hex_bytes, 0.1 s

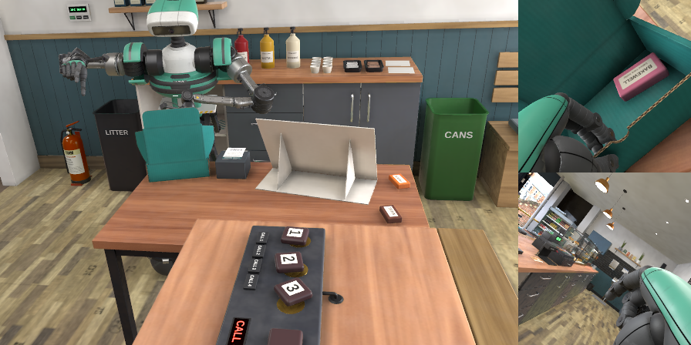R -689 428 1724, 13 72 -68, 13 -70 -71, 55, tips 15 -1 124, 15 94 125, 6 43 74, -10 40 66, -21 39 60. L -348 751 1840, 1 100 0, 0 0 100, 0, tips 16 -41 124, 24 -54 125, 6 -53 124, -10 -43 56, -22 -42 51. Base. Camera 814, -2 43 90, 100 5 0

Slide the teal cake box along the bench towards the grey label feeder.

8008008008008008006F4800800800800800800800800800800800800800800800800800800800800800FFF800800800800800800800800800800800800800800800801808801
